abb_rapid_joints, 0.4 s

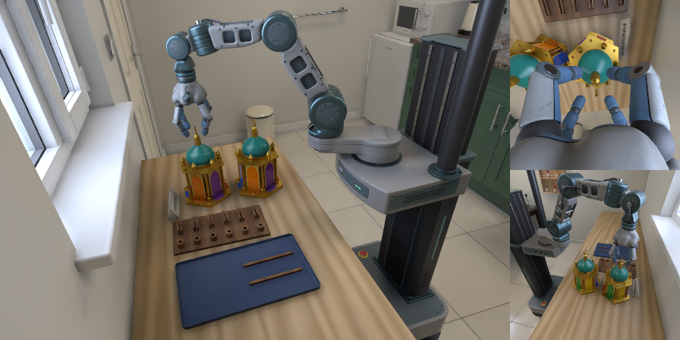R joints 26 -4 24 79 0 78 33, 605 -229 273, 0 0 -100, 59 -81 0, 62, tips 0 -41 158, 40 0 158, 0 40 157, -40 0 158. Torso joints 583. Base. Camera 664 800 730, -20 -82 -54, -96 28 -7
MoveAbsJ [25.9,-4.3,23.5,78.8,-0.3,77.7,32.8], vmax, fine, tool0;
g_MoveTo 62.0;
Set_thumb [0.0,-41.3,157.6];
Set_index [40.0,0.0,157.6];
Set_middle [0.0,39.8,157.5];
Set_ring [-40.1,0.0,157.7];
Set_torso [583.2];
Set_base [0.0,0.0,0.0];

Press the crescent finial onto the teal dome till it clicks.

MoveAbsJ [22.8,-5.1,11.9,83.5,-0.6,84.5,37.0], vmax, fine, tool0;
g_MoveTo 69.7;
Set_thumb [0.0,-44.6,157.2];
Set_index [44.7,0.0,157.5];
Set_middle [0.0,44.2,157.1];
Set_ring [-44.5,0.0,157.3];
